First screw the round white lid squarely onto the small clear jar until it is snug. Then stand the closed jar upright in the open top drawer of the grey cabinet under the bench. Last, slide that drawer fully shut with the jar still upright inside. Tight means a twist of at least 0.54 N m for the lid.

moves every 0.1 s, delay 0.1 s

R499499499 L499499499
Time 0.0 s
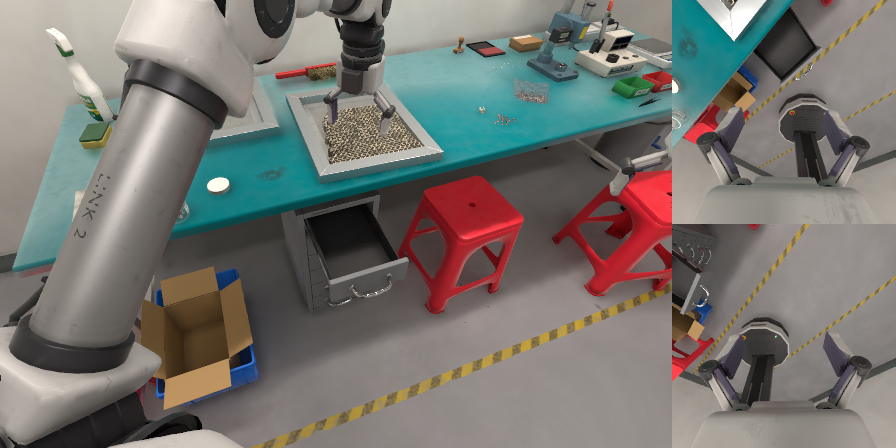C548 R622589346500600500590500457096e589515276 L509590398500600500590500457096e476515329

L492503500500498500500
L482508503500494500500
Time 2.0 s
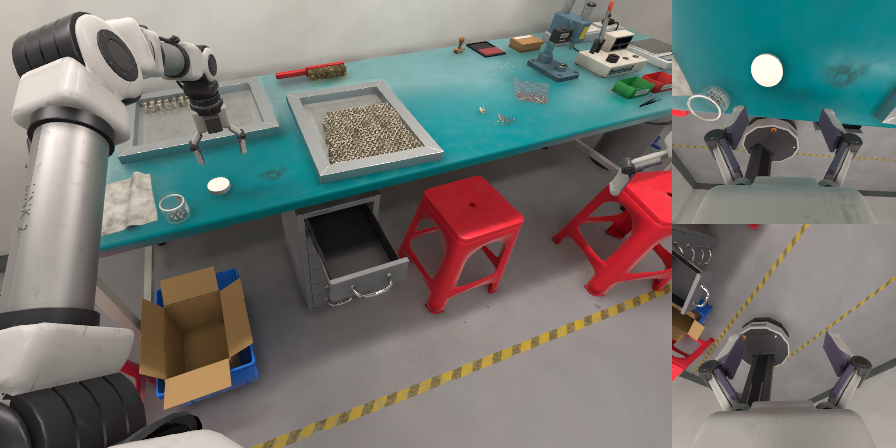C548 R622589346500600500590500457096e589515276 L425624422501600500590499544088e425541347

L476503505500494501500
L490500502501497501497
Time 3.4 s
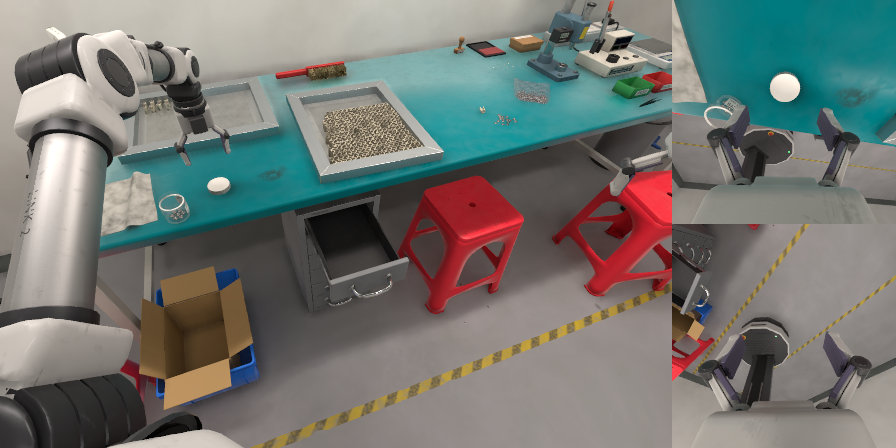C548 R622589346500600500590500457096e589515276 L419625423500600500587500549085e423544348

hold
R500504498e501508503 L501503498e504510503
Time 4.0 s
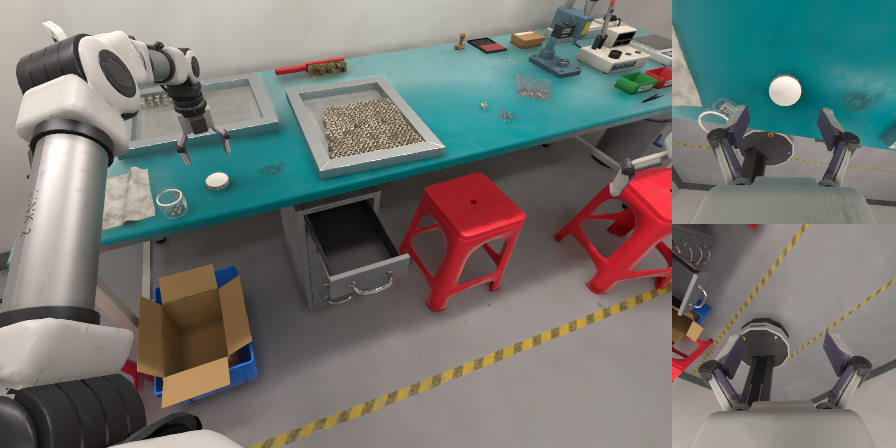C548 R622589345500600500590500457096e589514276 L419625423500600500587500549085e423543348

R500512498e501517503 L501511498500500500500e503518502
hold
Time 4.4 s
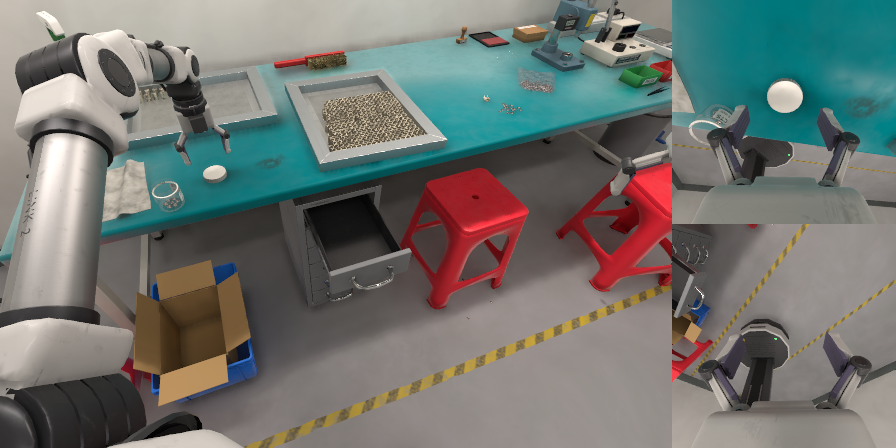C548 R622589345500600500590500457096e589515275 L419625423500600500587500549085e423544348

hold
hold
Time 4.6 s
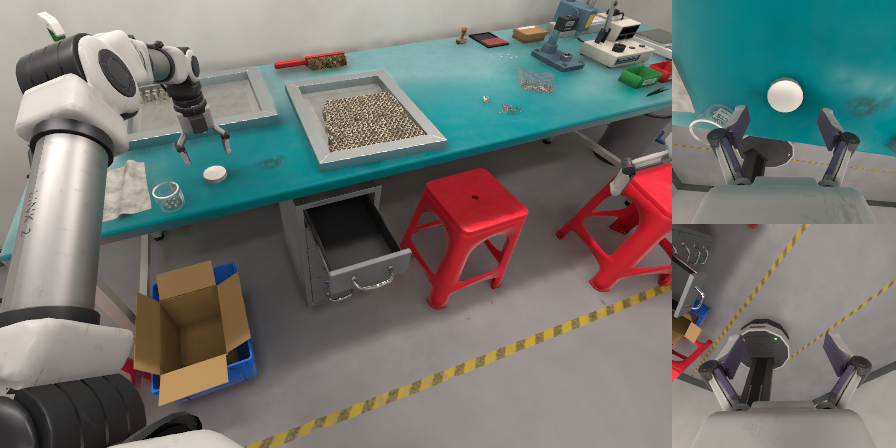C548 R622589345500600500590500457096e589515276 L419625423500600500587500549085e423545348

L501507498
L502515497500500500495
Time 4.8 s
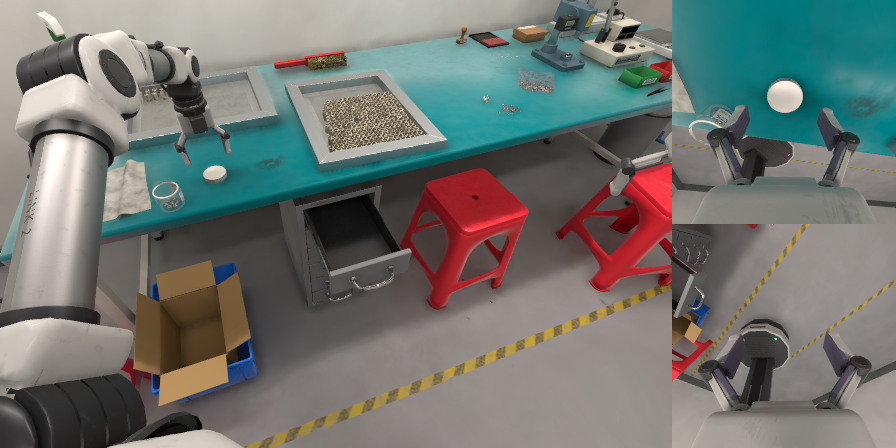C548 R622589345500600500590500457096e589515275 L419625423500600500587500549085e423545348

L502522497
L502524498500500500487
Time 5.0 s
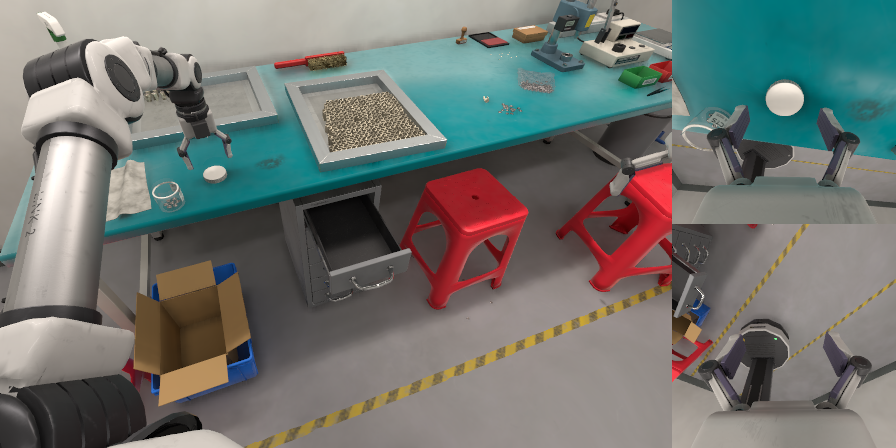C548 R622589345500600500590500457096e589515276 L420629423500600500587500549082e424546349

L501522498
L501517499
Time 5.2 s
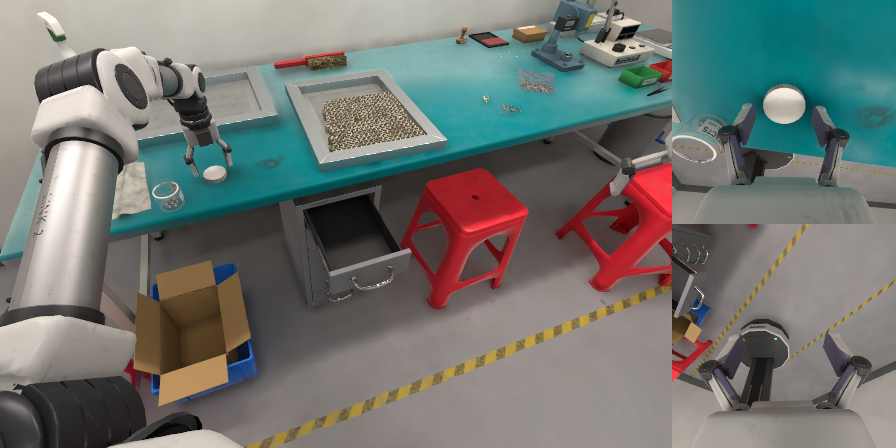C548 R622589345500600500590500457096e589515276 L420635423500600499587500549072e424549349

L500509498
hold
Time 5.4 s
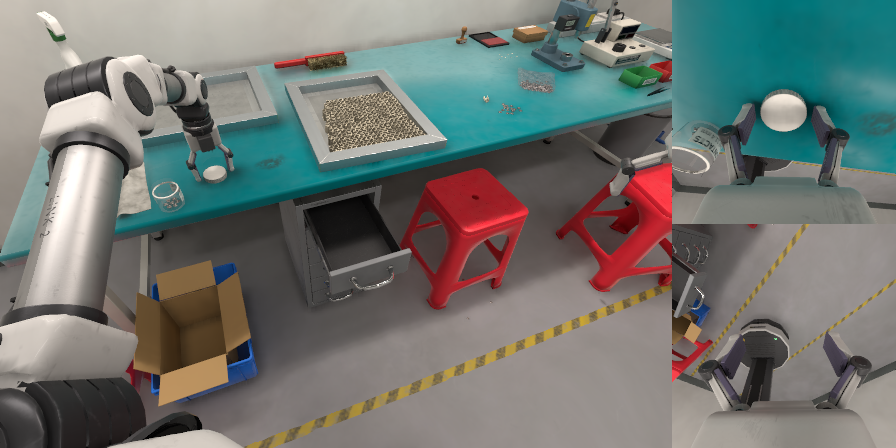C548 R622589345500600500590500457096e589515275 L420638423500600499587500549072e425552350

hold
L501498498501500500460
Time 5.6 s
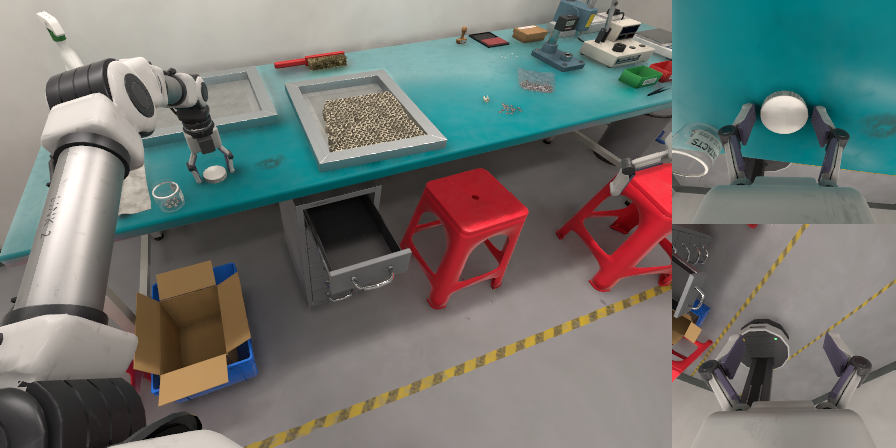C548 R622589345500600500590500457096e589515275 L420638423500600499587500549072e425552350

L501498498501500500460
L500498498500500500460
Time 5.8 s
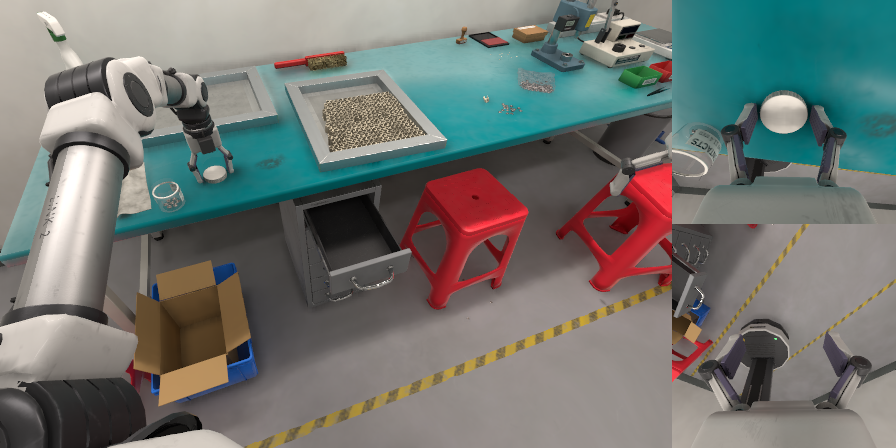C548 R622589345500600500590500457096e589515275 L420638423500600500587500549059e425552350

L500498498500500500490
L500499499500500500490
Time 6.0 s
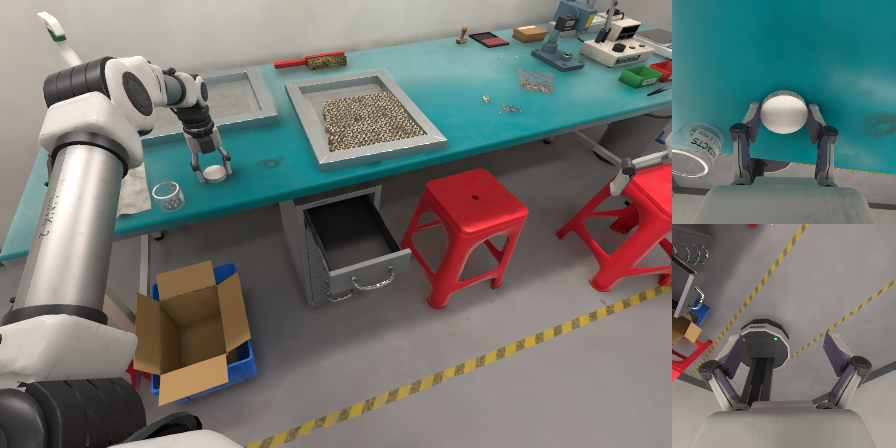C548 R622589345500600500590500457096e589515276 L420638423500600500587500549056e425552350

L501499498500500500490
hold
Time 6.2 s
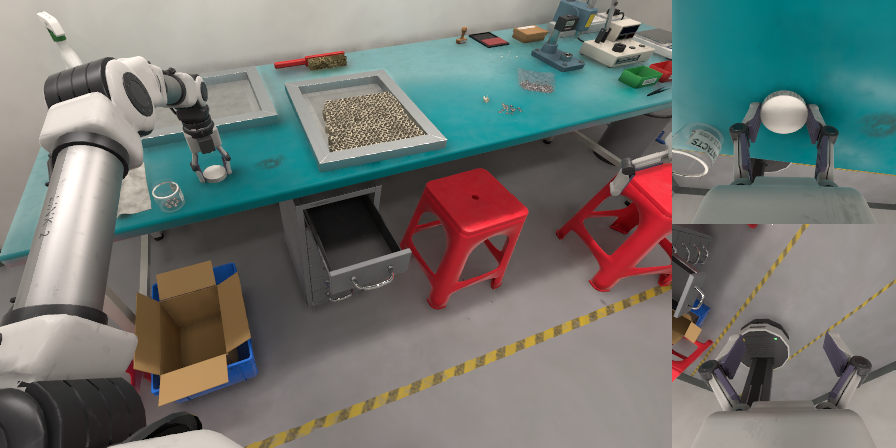C548 R622589345500600500590500457096e589515276 L420638423500600500587500549056e425552350

L501498498
hold
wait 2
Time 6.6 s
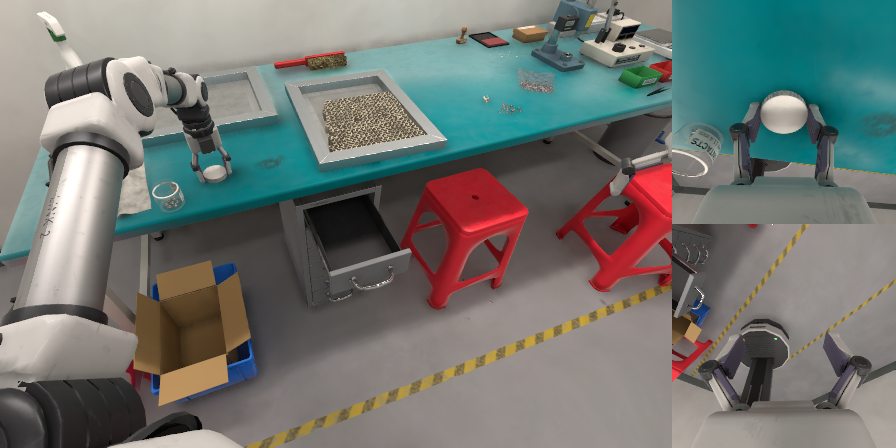C548 R622589345500600500590500457096e589515275 L420638423500600500587500549056e425552350

hold
L500485497500497500500
L499471496500493500500
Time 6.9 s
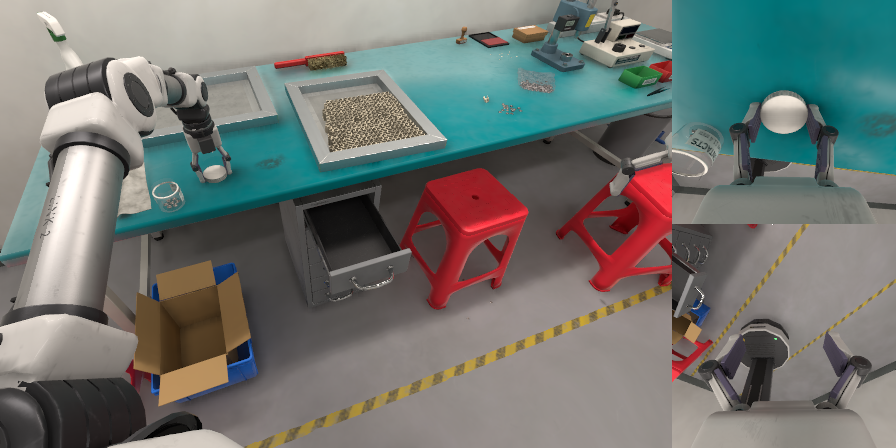C548 R622589345500600500590500457096e589515275 L420638423500600500587500549056e425552350

L497457493500489500500
L494452489500485500500
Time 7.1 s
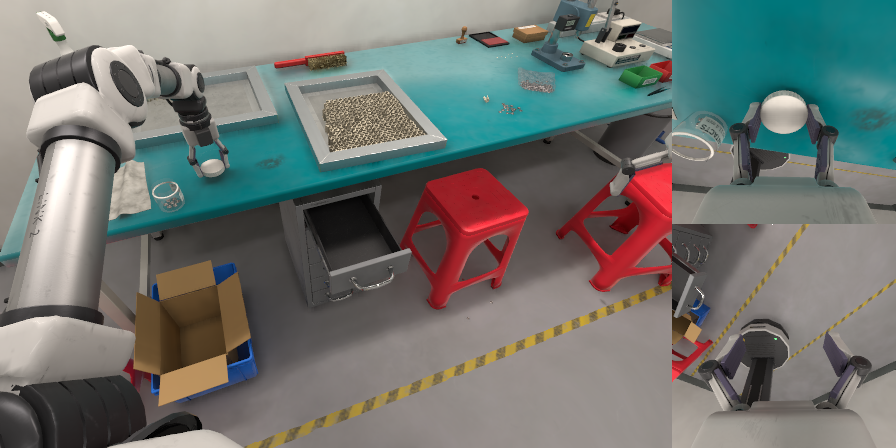C548 R622589345500600500590500457096e589515275 L420631422500600500584500554056e424548349

L490458484500483500500
L486469479499481500500
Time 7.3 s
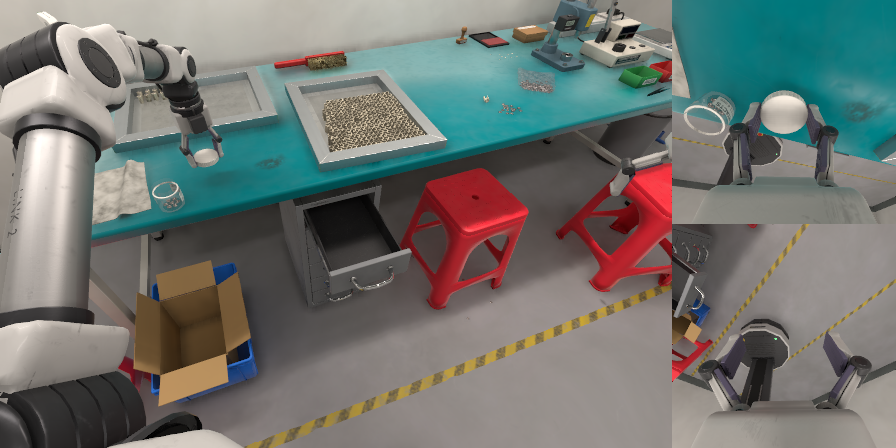C548 R622589345500600500590500457096e589515275 L418622421501600501577499563056e421541346

L482481475499480501500
L481489473499480501500
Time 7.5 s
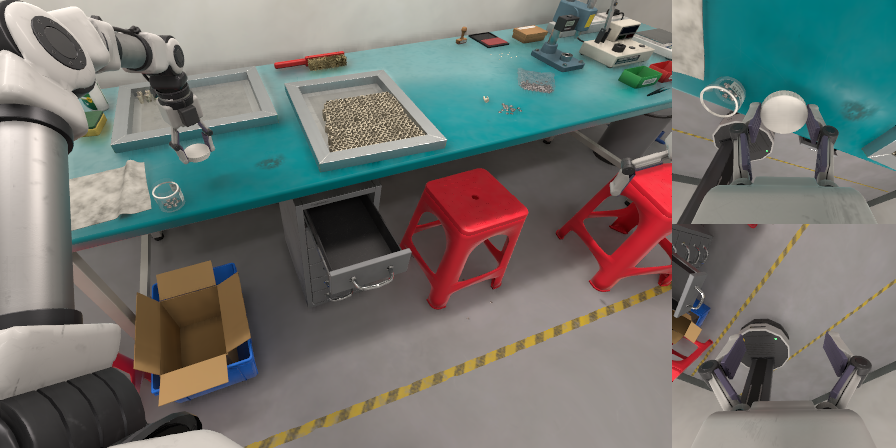C548 R622589345500600500590500457096e589515276 L414616415500600501566499575056e413533340

L480495471499481500500
L479498471499481500500
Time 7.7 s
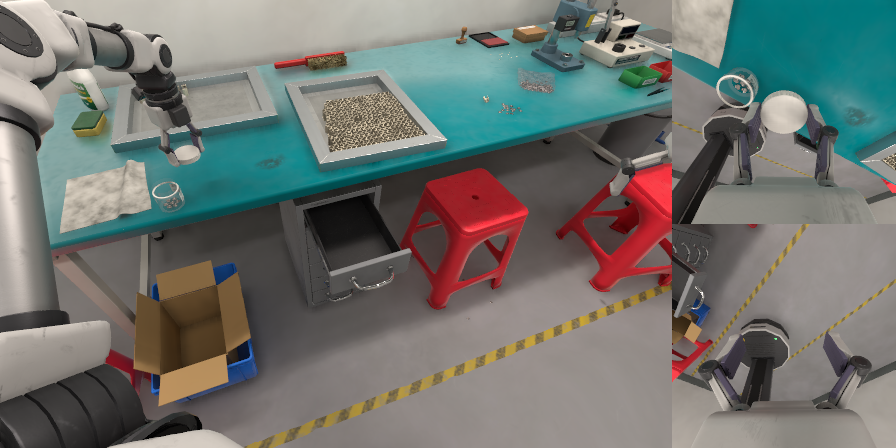C548 R622589346500600500590500457096e589515276 L410615410500600500555499583056e406531336

L479500470499480500500
L480500471499481501500
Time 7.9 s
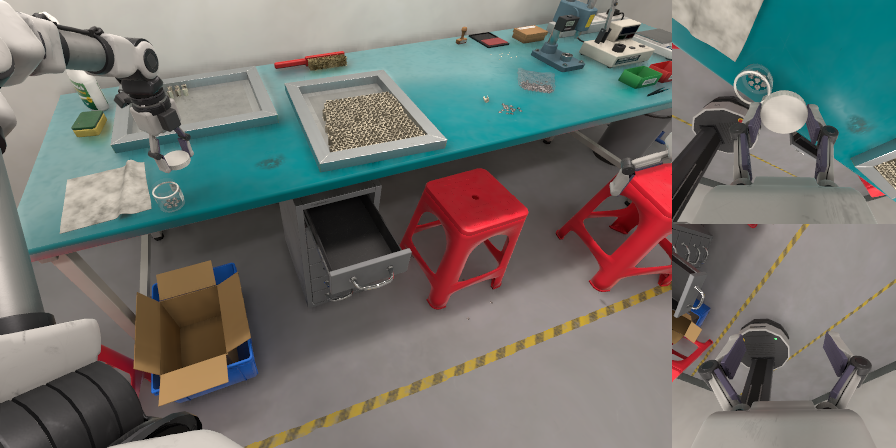C548 R622589346500600500590500457096e589515276 L407615406501600500546499589056e402530333

L483500475500484501500
R501500499 L487500480500487500500
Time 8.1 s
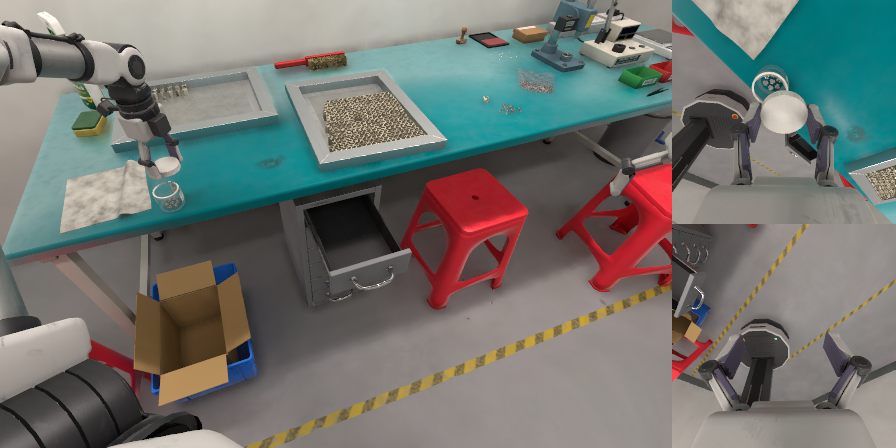C548 R622589346500600500590500457096e590516276 L403615399500600501532499595056e391531326

L493500488
L497500494499497500500
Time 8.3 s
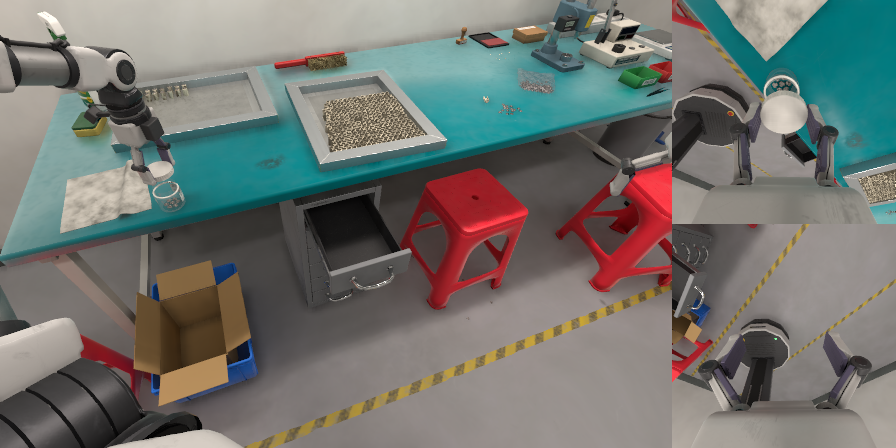C548 R622589346500600500590500457096e590516276 L401615397501600501527499596056e388532324

L500499498
hold
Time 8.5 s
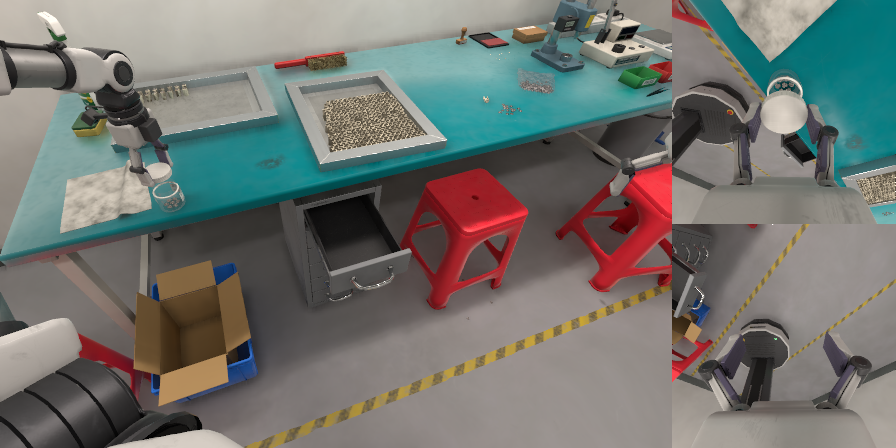C548 R622589346500600500590500457096e590516276 L401616397501600500526500597056e387533324

R500499498
hold
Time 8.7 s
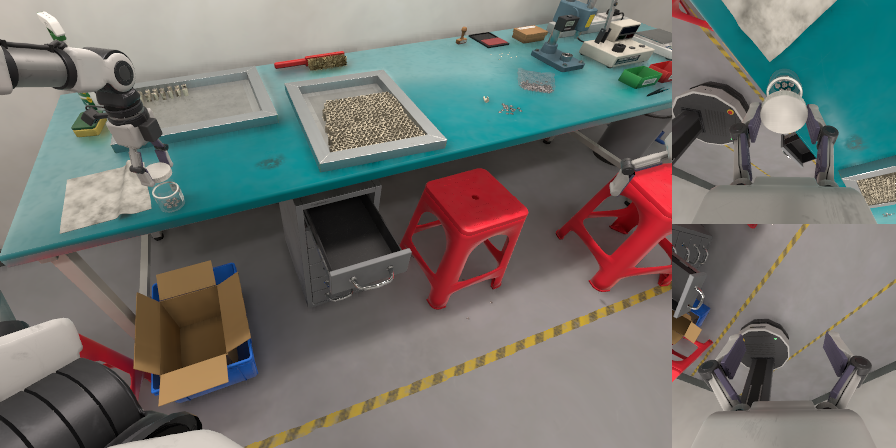C548 R622589346500600500590500457096e590516276 L401616397500600500526500597056e387533324

hold
L499499498
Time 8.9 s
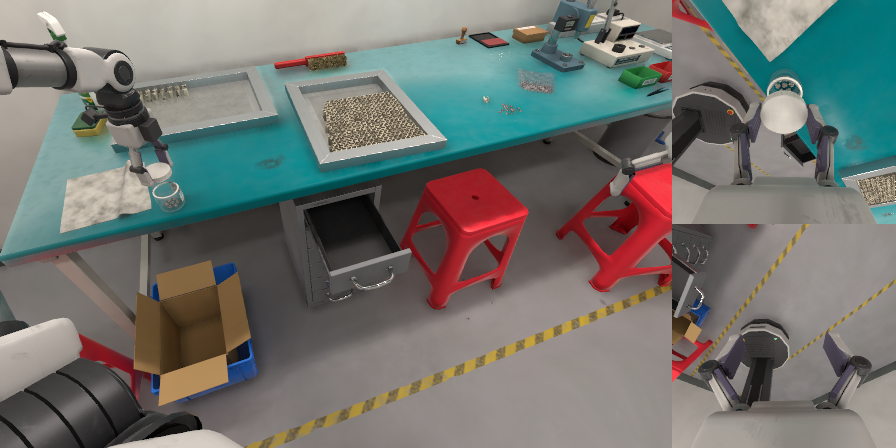C548 R622589346500600500590500457096e590516276 L401616397500600500526500597056e387533324

hold
L499498498
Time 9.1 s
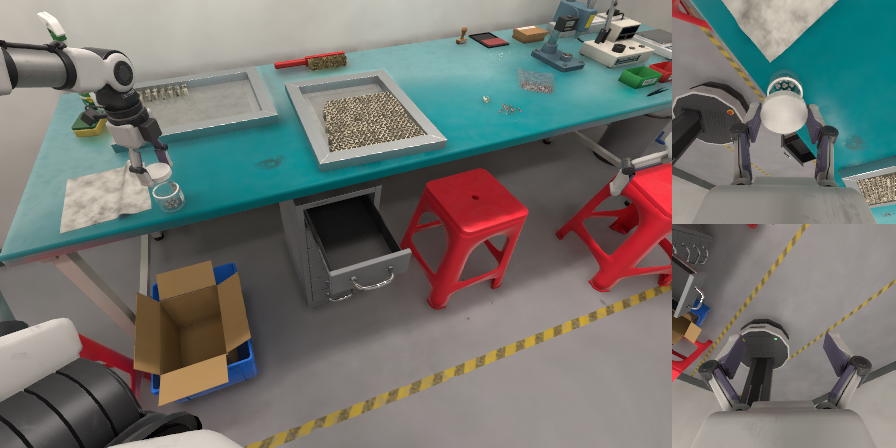C548 R622589346500600500590500457096e589516276 L400616397501600500526500597056e387533324

L500498498
hold
hold
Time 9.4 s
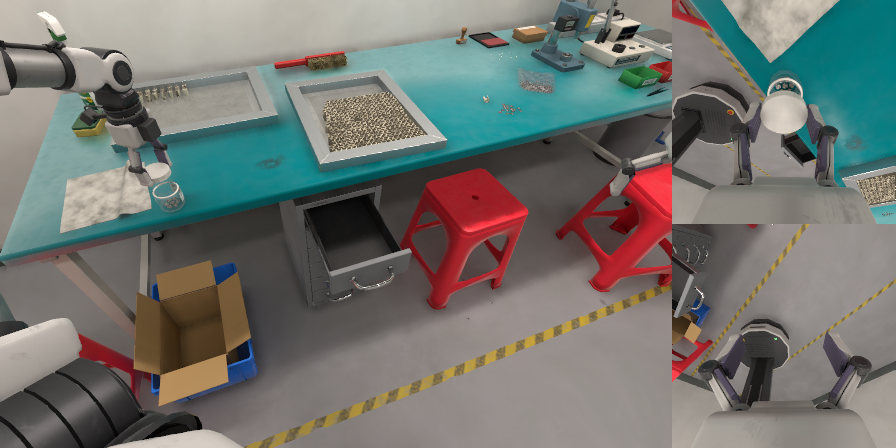C548 R622589346500600500590500457096e590516276 L400615397501600500526500597056e387533323

L501508499
L501516500
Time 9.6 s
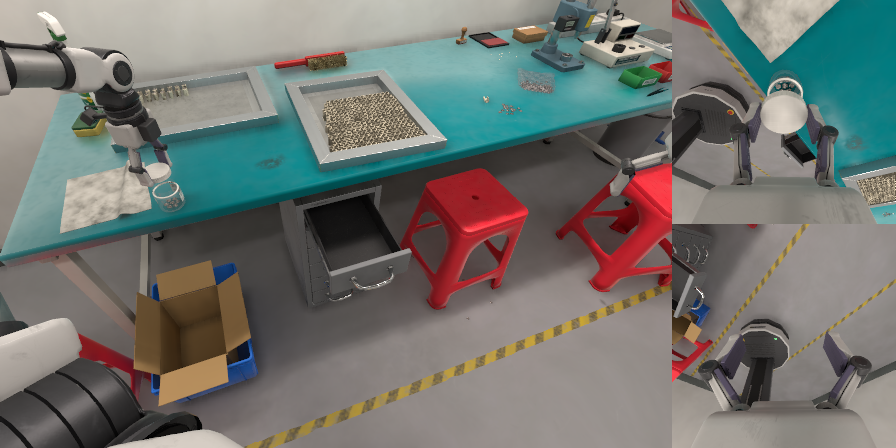C548 R622589346500600500590500457096e590516276 L400616397500600500526500597056e387533324

L500519500
L500516499
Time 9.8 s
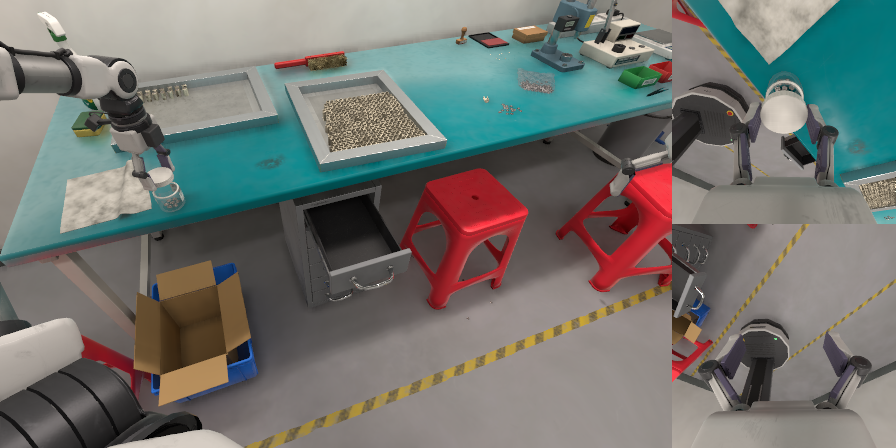C548 R622589346500600500590500457096e590516276 L400620397500600500526500597056e388534325

L501512498
L501509498
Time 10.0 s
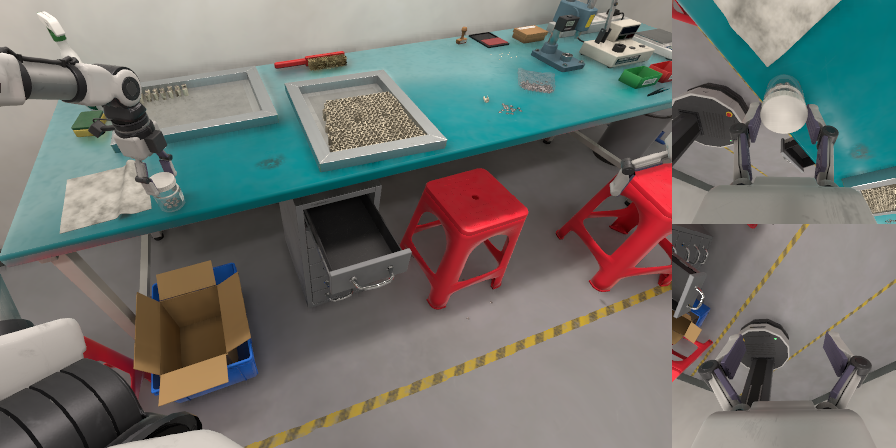C548 R622589346500600500590500457096e590516276 L400623397500600500526500597056e388535326

hold
hold
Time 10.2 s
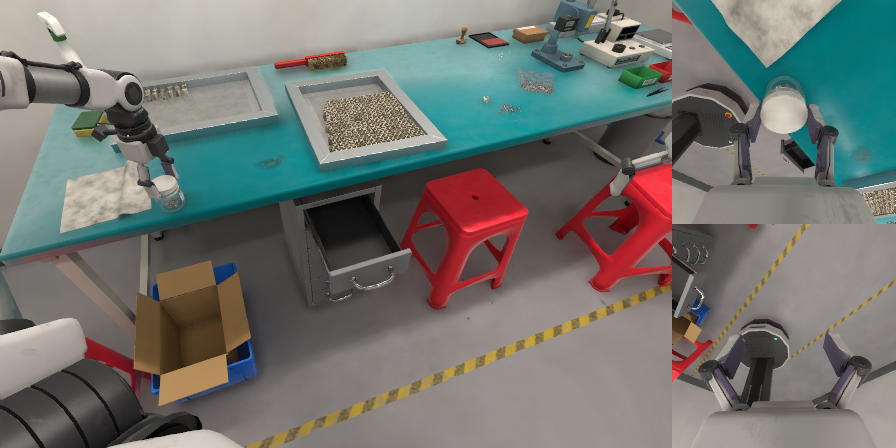C548 R622589346500600500590500457096e590516276 L400625397500600500526500597056e388536327

L500500498
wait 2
L500501498500508501500
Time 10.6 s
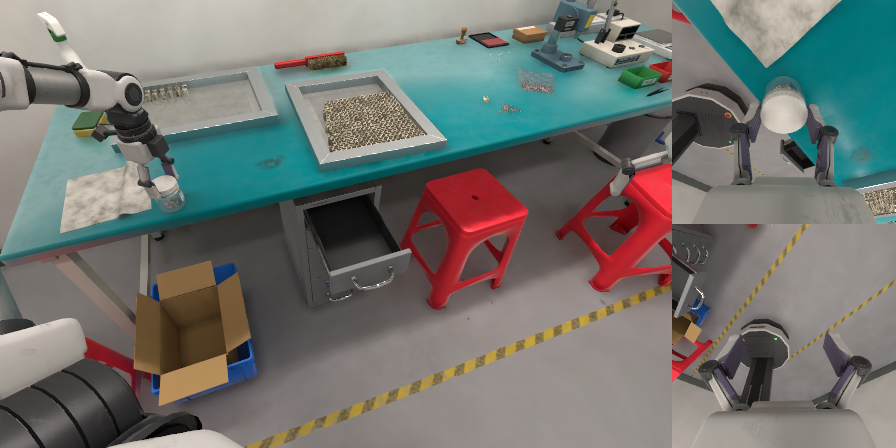C548 R622589346500600500590500457096e589516276 L400625397501600500526500597056e388536327

L500501498500517501500
L500501498500530500500
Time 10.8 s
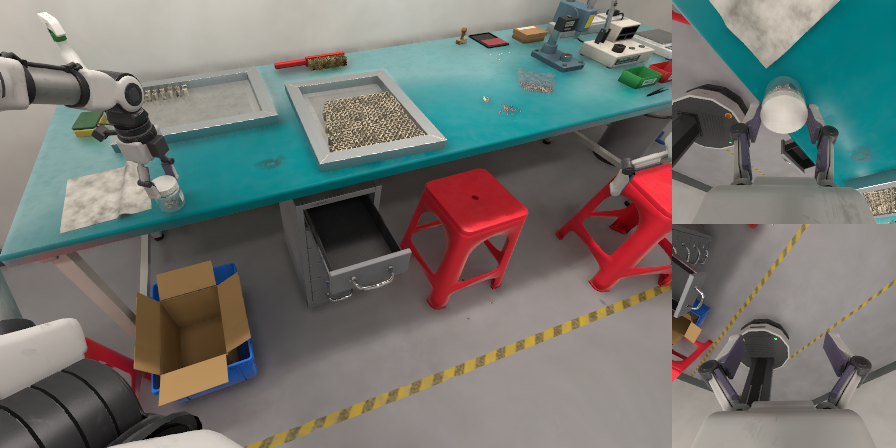C548 R622589346500600500590500457096e589516276 L400625397500600500529500596056e388536327

L500501498499541500500
L500501498499546500500
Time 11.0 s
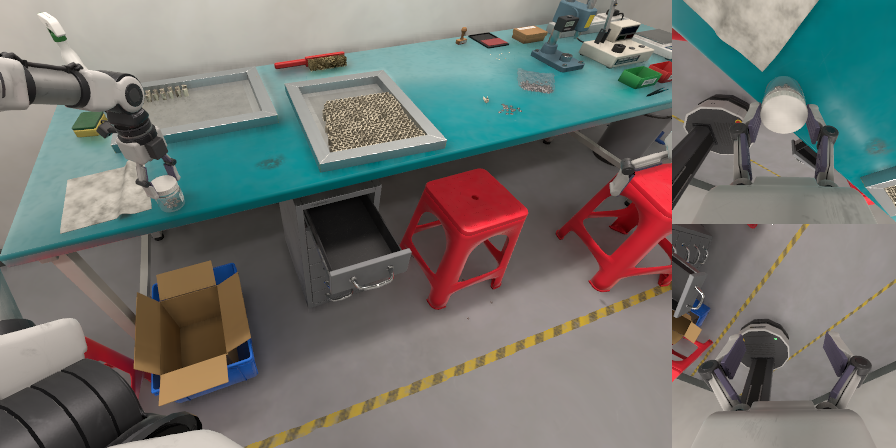C548 R622589346500600500590500457096e589516276 L400625397500600501546499589056e388536327

L501501498500547501500
L501501498500547500500
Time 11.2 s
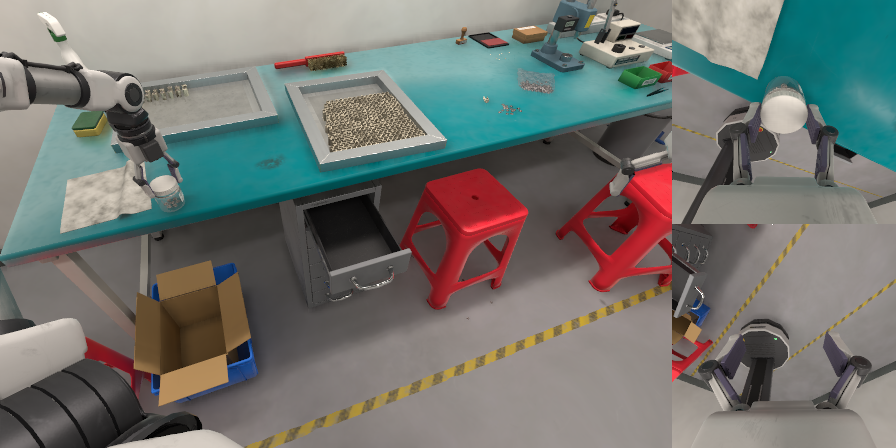C548 R622589346500600500590500457096e589516276 L400625397500600500577500564056e388536327

L500501498500548500500
L500501498499548500500
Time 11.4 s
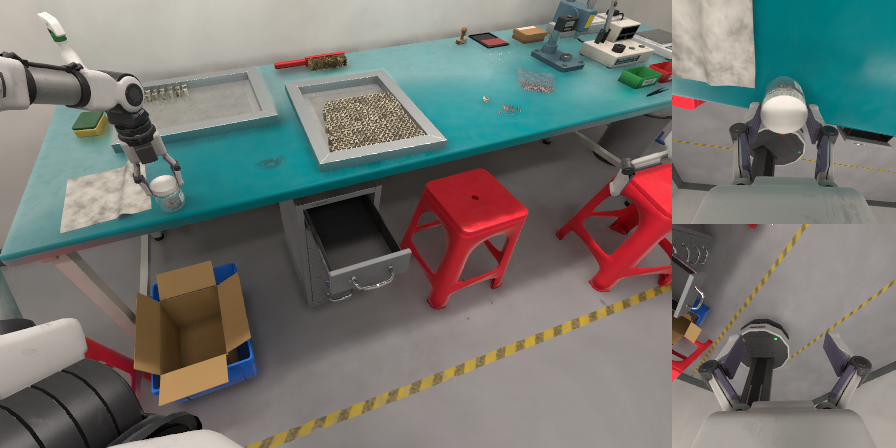C548 R622589346500600500590500457096e589516276 L400625397500600501590499544056e388536327

L500501498500548501500
L500501498500548501500
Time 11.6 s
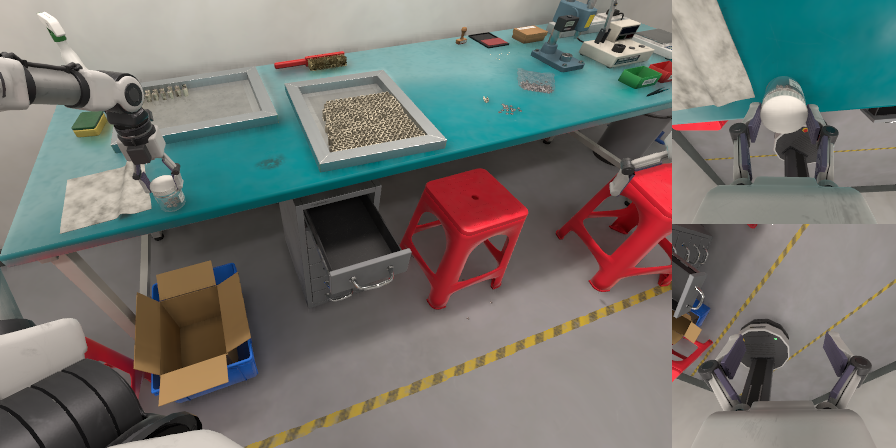C548 R622589346500600500590500457096e589516276 L400625397501600500599499513056e388536327

L500501498500547501500
L500501498500542500500
